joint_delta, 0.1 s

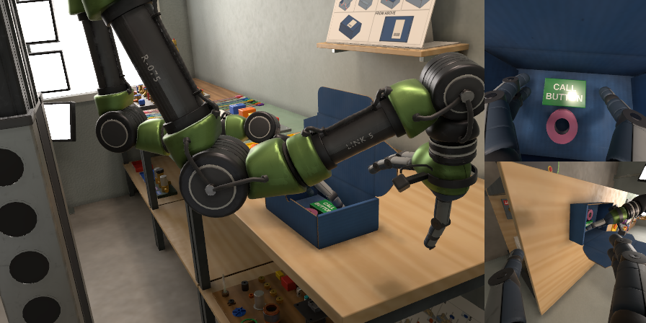R joints 28 14 102 7 -113 -122, 495 -330 968, 0 69 -72, -16 71 68, 126, tips 0 -75 146, 12 74 147, -12 74 147. L joints -30 -4 98 17 -50 106, 524 -6 841, 57 11 -82, 9 -99 -7, 106, tips 0 62 145, 12 -61 147, -12 -61 147. Torso joints 673. Base. Camera 42 -903 1301, 28 90 -33, 94 -32 -9

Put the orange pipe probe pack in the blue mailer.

Rt500500499i500501500m500500500 L522489602498406508501t500500500i500500500m500500500 B500500500
